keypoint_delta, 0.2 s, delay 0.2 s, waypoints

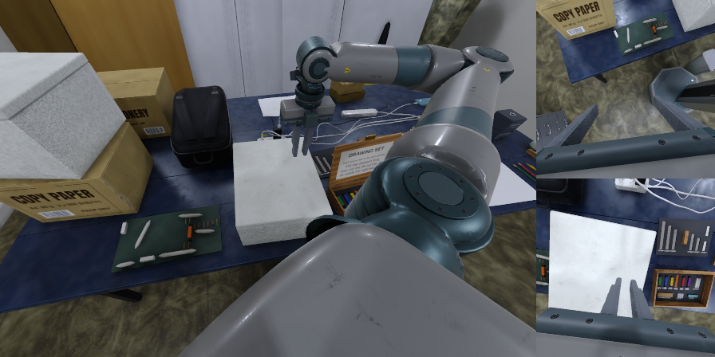R 99 427 446, 0 100 0, 99 0 17, 20. L -520 336 -138, 0 95 30, 100 0 -1, 128. Base. Head -45 52. Camera 1449, 0 79 62, 100 0 0

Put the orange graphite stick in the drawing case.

R423491484497499507496499510 L500500499500500500500500500 B500500500 E501499
